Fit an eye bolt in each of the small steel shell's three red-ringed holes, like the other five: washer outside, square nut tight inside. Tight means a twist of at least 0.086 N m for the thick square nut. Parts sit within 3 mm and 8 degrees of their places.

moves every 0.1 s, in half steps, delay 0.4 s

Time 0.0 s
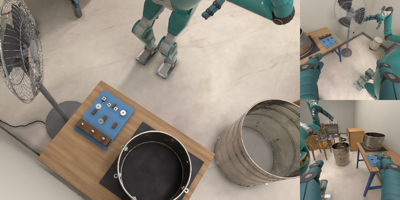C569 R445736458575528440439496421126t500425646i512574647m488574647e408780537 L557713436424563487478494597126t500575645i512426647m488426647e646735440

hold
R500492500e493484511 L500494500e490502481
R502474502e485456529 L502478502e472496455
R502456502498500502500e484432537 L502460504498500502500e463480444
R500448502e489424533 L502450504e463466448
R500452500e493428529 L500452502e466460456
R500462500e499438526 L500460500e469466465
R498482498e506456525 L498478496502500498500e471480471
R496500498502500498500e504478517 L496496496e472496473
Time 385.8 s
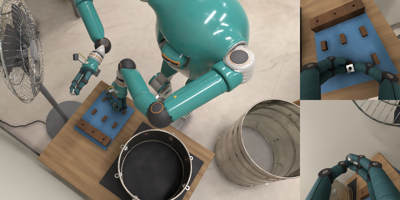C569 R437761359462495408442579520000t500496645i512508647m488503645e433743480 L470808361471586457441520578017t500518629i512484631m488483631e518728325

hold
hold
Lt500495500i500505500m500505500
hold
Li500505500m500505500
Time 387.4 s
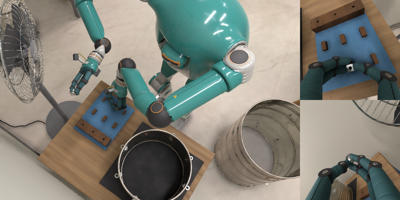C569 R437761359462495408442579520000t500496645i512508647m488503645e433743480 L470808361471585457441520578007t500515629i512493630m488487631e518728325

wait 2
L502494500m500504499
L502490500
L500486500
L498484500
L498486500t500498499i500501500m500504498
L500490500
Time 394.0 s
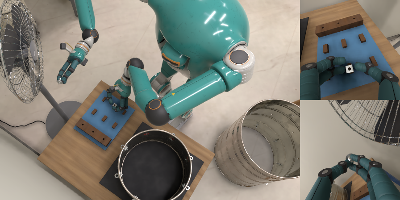C569 R423761371462495408442579520000t500496645i512508647m488503645e435732492 L469807361456575450438515577018t500518630i512483630m488482631e516729327

hold
Lt500495500i500505500m500505500
hold
Li500505500m500505500
Lt500496500i500505500
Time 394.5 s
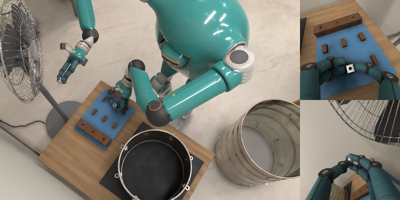C569 R423761371462495408442579520000t500496645i512508647m488503645e435732492 L470808360454575452441515579018t500518630i512483630m488482631e517729326

Lt500502499i500505500m500500499
Lt500502499i500505500
Li500505500m500500499
Lt500499500i500500499m500501500
Lt500497499i500500499m500503499
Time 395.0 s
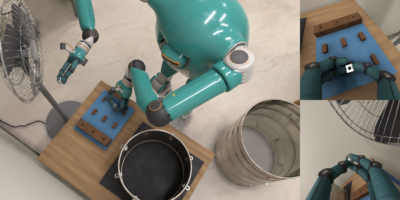C569 R423761371462495408442579520000t500496645i512508647m488503645e435732492 L470808360454575452441515579010t500514630i512488631m488486631e517729326

Lt500496499i500500499
hold
hold
Li500501500m500503499
hold
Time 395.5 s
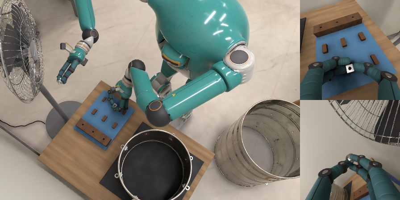C569 R423761371462495408442579520000t500496645i512508647m488503645e435732492 L470808360454575452441515579008t500515629i512493630m488486631e517729326

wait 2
L500494500
L500488500
L500484500
L500482500
L500484500
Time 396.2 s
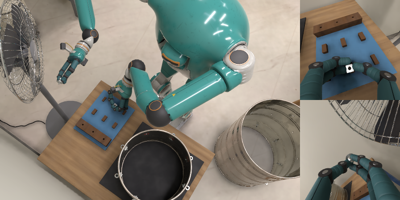C569 R423761371462495408442579520000t500496645i512508647m488503645e435732492 L470808360454575452441515579006t500514629i512494630m488486631e517728326

L500490500
hold
L498498500
hold
L500500500
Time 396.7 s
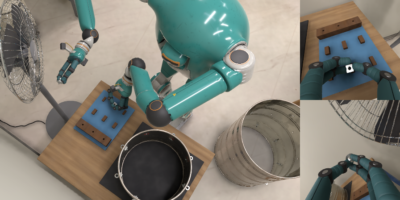C569 R423761371462495408442579520000t500496645i512508647m488503645e435732492 L470804360454575452441515579006t500514629i512494630m488486631e517726325

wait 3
L502482498
L505460494502500500500
L510438485506498501500
L516424475512496501500m500504498
L526416460528492501500
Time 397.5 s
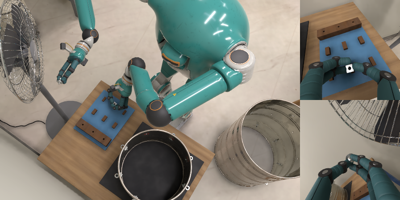C569 R423761371462495408442579520000t500496645i512508647m488503645e435732492 L470803360454575452441515579006t500514629i512494630m488486631e517725324

R502500498 L535416447542490500500e598438399
R513500487 L540416438548488501500e625442398
R529500475 L542418438550486501500e639452409
R544500462 L542422436552486501500
R559502453 L545430432552488503500
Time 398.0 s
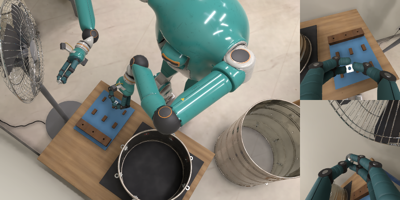C569 R423761371462495408442579519000t500496645i512508647m488503645e435732492 L474787355455579459439506579006t500514629i512494630m488486631e525714313

R576506447500498498500 L547440428552490503500
R586514446500492496500 L549452428554490503500
R591522451501488494500e502558442 L549462426556490503500
R593528457501486492500e505552444 L551468427554492503500
R592530459503486490500 L552474425554494507500
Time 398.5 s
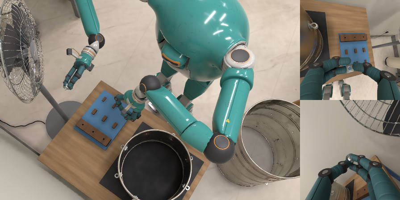C569 R432761364462495408442579520000t500496645i512508647m488503645e434739485 L485766339457590494430471565006t500514629i512494630m488486631e563703290

R592530459503486490500 L550478424553494513500
R594532459503484490500 L550486424550498519500
R594530461501484490500 L547496430546502525500
R594528467501482490500e525544448 L533528451537502528500
R597526473501480488500e527538454 L516564475530502525500
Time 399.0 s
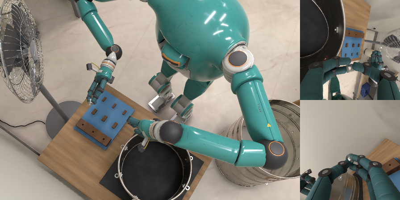C569 R457767351471498404445582515000t500496645i512508647m488503645e435755469 L498755320453581534427442537006t500514629i512494630m488486631e600703288

R600518484499478488500e528536463 L500588504517502514500
R599514492499478486500e529534469 L487592527e479544490
R591512497501480488500e527528474 L484582537e477536492
R578508500499482490500e524522480 L485564535
R558508502499486492500 L489544531
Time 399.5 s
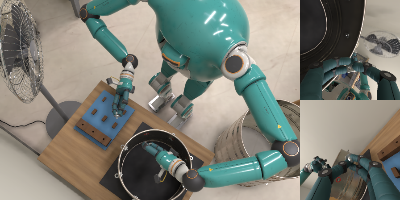C569 R486775340488501401453588507000t500496645i512508647m488503645e443771454 L508761306438549561443418508006t500514629i512494630m488486631e613715290

R538504500501490494500 L493526527
R522502500500494496500 L496512518
L499504508
hold
R500500500
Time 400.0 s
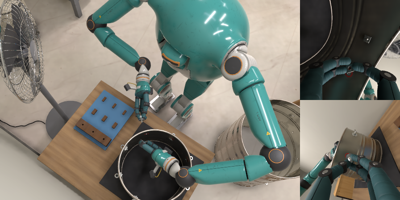C569 R506778340503501400460592499000t500496645i512508647m488503645e449776449 L504778313438548562444418507006t500514629i512494630m488486631e609722289

hold
hold
hold
hold
hold
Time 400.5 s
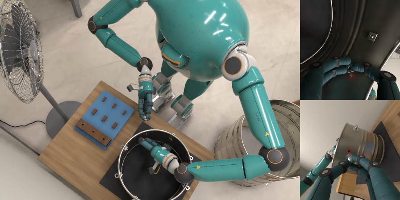C569 R509778340506501400462592498000t500496645i512508647m488503645e450777448 L504779316438548562443418507006t500514629i512494630m488486631e609722289

R498496484504500500500
R495490467508500501500
R496488459510500503500
R500492460512500503500
R503494468510500503500
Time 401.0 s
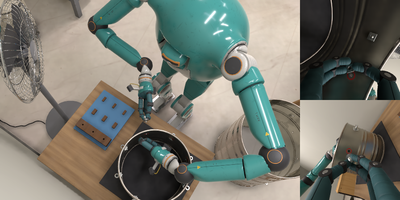C569 R509778339506501400462592499000t500496645i512508647m488503645e449776447 L504779316438548562443418507006t500514629i512494630m488486631e609722289

R504496480506500501500
R503500490504500500500
R500500496
hold
hold
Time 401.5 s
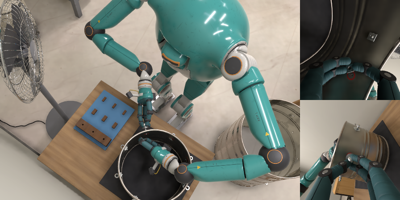C569 R508776330506509401460591506000t500496645i512508647m488503645e447772437 L504779316438548562443418507006t500514629i512494630m488486631e609722289

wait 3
R500500498
R501502494
R503502492
R503500492
R503498492
R501498490
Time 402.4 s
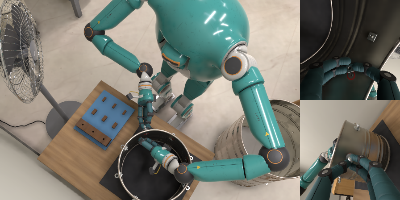C569 R509776329506511401460591508000t500496645i512508647m488503645e447771435 L504779316438548562443418507006t500514629i512494630m488486631e609722289

R501500490
R501500494499500506500
R502502496490500539500e498490482
R500506498482502577500
R500508498477502594500
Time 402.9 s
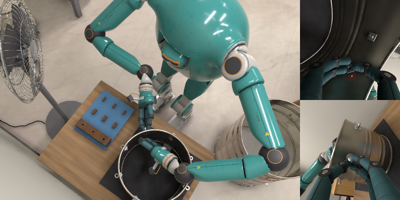C569 R509776327506511401460591508000t500496645i512508647m488503645e448771433 L504779316438548562443418507006t500514629i512494630m488486631e609722289

R498510498476500598500t500505498i500490496m500498499e492476475
R494508497478500598500t500506497i500488496m500497499e489470473
R492506495479500596500t500508496i500487495m500496498e488468475
R492506495477500596500t500509495i500487494m500495497e488468477
R490504495476500598500t500510495i500486493m500494497e488464477 Lt500498500m500505497
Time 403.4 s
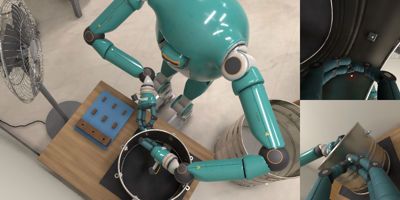C569 R509777326502499400417556498000t500496645i512509647m488503645e447767427 L504779316438548562443418507006t500514629i512494630m488486631e609722289

R490502495476502598500i500485493e486462477
R490500495479502594500e484458478
R490498495479502596500e484454480
R488496495477500596500e484450480
R490494495477500596500e484446480
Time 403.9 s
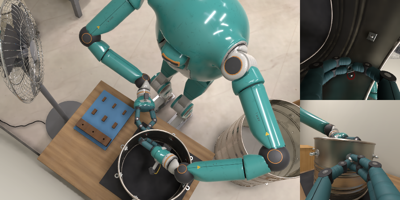C569 R508779325510484402403476495000t500497644i512508648m488502645e444760422 L504779316438548562444418507006t500514629i512494630m488486631e609722289

R490492495477502596500e484444482
R492490495477502596500e486440483
R494488497479500588500e487442485
R498492498489500555500
R500496498496500520500
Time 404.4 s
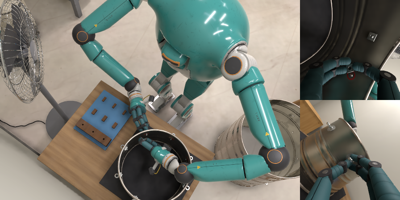C569 R506778325527479406459409508000t500496644i512508648m488502645e440748416 L504779316438548562443418507006t500514630i512494630m488486631e609722289

hold
hold
hold
L508494503500502500500
L516488506
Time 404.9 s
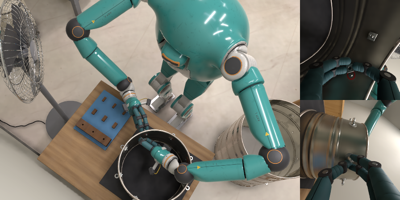C569 R505777325538486408518404522000t500496645i512507647m488502645e438737414 L504779316438548562443418507006t500514630i512494630m488486631e609722289

L513488509
L505494509
L501498506
hold
hold
L500502500
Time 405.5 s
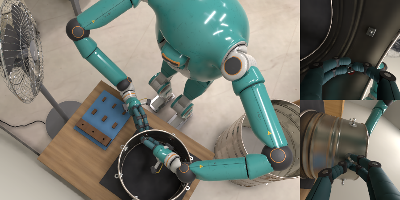C569 R505777325538486408518404522000t500496645i512507647m488502645e438737414 L506777317438548562444418508006t500514630i512494630m488486631e611720289

hold
hold
hold
hold
R500498498 L500500502
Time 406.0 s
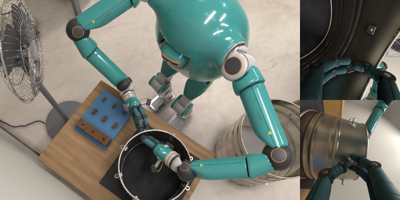C569 R505777325538486408518404522000t500496645i512507647m488502645e438737414 L506777318439548562444418508006t500514630i512494630m488486631e611720289

L500500504
L500500504
L500500504
R502500498501500494500
R502502500507500467500 L500500502m500504498
R504504500514500437500e509540509
R506506501518500421500
R506506501518500419500
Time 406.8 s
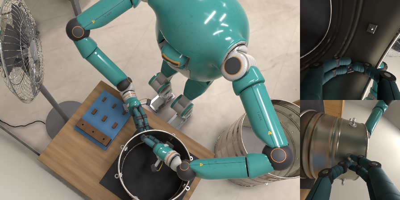C569 R505777325538486408517404522000t500496645i512507647m488502645e438737414 L506777318439548562444418508006t500514630i512494630m488486630e611720289

R506504501518500419500e513546511 Lm500503499
R506502501520500420500 L500500502
R508502501520500420500t500509495i500488494m500497498
R508500503518500419500t500510495i500487494m500496498e515538513 Lt500498499
R508500503518500419500t500511495m500495498e515534512
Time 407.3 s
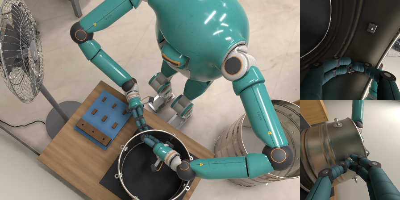C569 R506778325526479406458410508000t500496645i512507647m488502645e441750417 L506777319439548562444418508006t500514630i512494630m488486630e611720289

R508498501518500419500e515532515
R508496503518500419500e512532517 L500502504
R506496503518500419500e510530517
R506494503518500419500
R506494503518500419500i500486493
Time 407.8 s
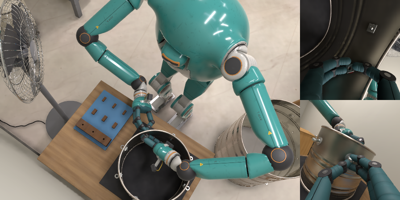C569 R507779325513482402410456497000t500496644i512507647m488502645e443758420 L506777319439548563444418508006t500514630i512494630m488486630e611720289

R504492500518500419500e508520519
R504492500518500419500e506514517
R502492502518500419500e504514518
R502492502518500421500
R500492500518500419500
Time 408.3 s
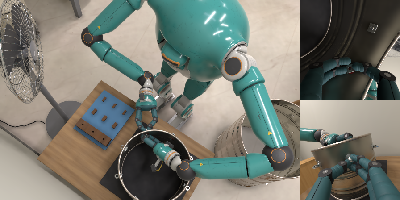C569 R509778325503494400405530496000t500496645i512508648m488502645e447766425 L506778319439548562444418508006t500514630i512494630m488486630e611721289

R498492500517498425500
R498494502510498455500
hold
hold
R500500500498500500500
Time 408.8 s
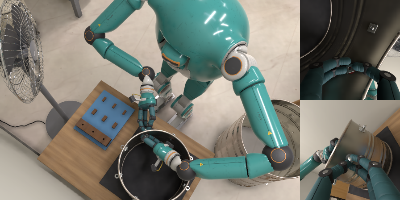C569 R510776325504510401452588507000t500497644i512508648m488502645e448771431 L506778319439548563444418508006t500514630i512494630m488486630e611720289

hold
hold
R500498504
R499498506
R499500506
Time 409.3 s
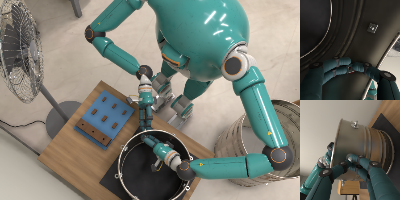C569 R509776326507513401471595511000t500497644i512508648m488502645e448772433 L506778319439548563444418508006t500514630i512494630m488486630e611720289

R499500506 Lt500497498m500503500
R499500508
R497500508
hold
R500500504
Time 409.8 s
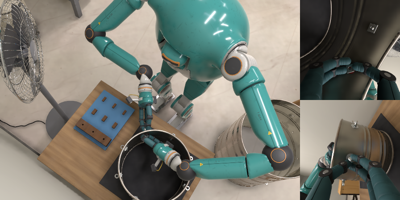C569 R509776326507513401471595510000t500497644i512508648m488502645e448772433 L506778319439548563444418508006t500514630i512494630m488486630e611720289

hold
hold
hold
hold
hold
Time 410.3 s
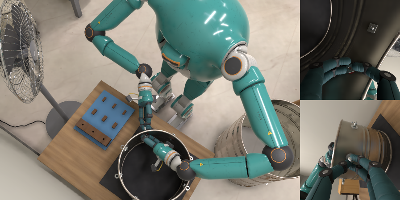C569 R509776328507513401471595510000t500497644i512508648m488502645e448772435 L506778319439548563444418508006t500513629i512494630m488486630e611720289

hold
hold
hold
hold
hold
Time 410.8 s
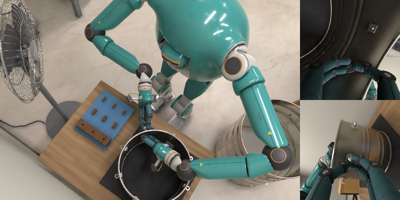C569 R509776328507513401471595510000t500497644i512508648m488502645e448772435 L506778319439548563444418508006t500513629i512494630m488486630e611720289

hold
hold
hold
hold
hold
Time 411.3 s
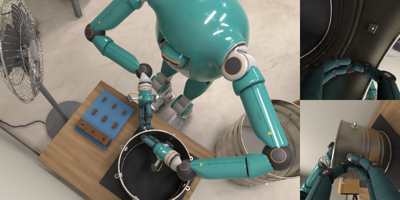C569 R509776328507513401471595510000t500497644i512508648m488502645e448772435 L506778319439548563444418508006t500513629i512494630m488486630e611720289

hold
hold
hold
hold
hold
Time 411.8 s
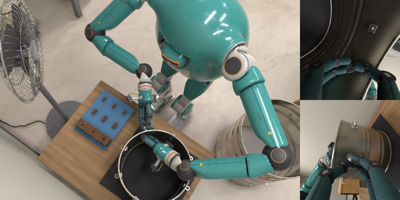C569 R509776328507513401471595510000t500497644i512508648m488502645e448772435 L506778319439548562444418508006t500513629i512494630m488486630e611720289

hold
hold
hold
hold
hold
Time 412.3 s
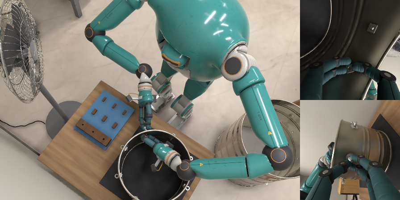C569 R509776328507513401471595510000t500497644i512508648m488502645e448772435 L506778319439548562444418508006t500513629i512494630m488486630e611720289

hold
hold
hold
hold
hold
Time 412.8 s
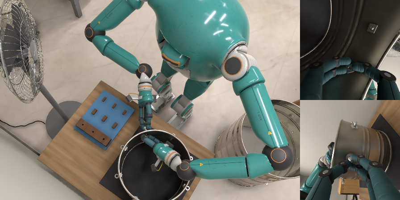C569 R509776328507513401471595510000t500497644i512508648m488502645e448772435 L506778319439548562444418508006t500513629i512494630m488486630e611720289

hold
hold
hold
hold
hold
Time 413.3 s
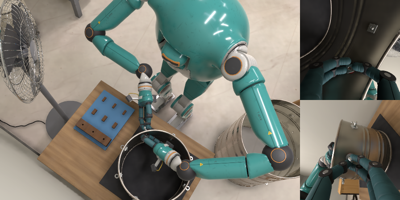C569 R509776328507513401471595510000t500497644i512508648m488502645e448772435 L506778319439548562444418508006t500513629i512494630m488486630e611720289

hold
hold
R500498498 L500500500
R501500494499500508500 L500500496500500502500
R503504492490502543500e498488478 L501500494499504506500
